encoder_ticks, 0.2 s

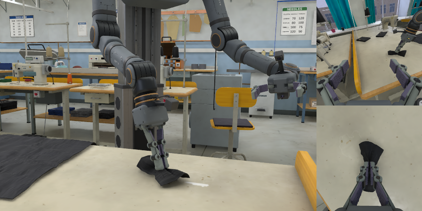R joints 2 2 72 8 -53 -15, 492 -212 37, 35 8 -93, 21 -98 0, 3. L joints 6 12 63 99 -62 66, 542 121 195, 50 -84 -21, -86 -49 -13, 106. Torso joints 903. Camera 1105 -550 287, -87 47 -15, 47 88 1
2066,2069,2870,2134,1440,1874,3,2121,2181,2770,3174,1340,2801,106,903

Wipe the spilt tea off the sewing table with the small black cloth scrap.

2055,2116,2895,2165,1424,1929,1,2122,2181,2769,3175,1341,2800,106,903
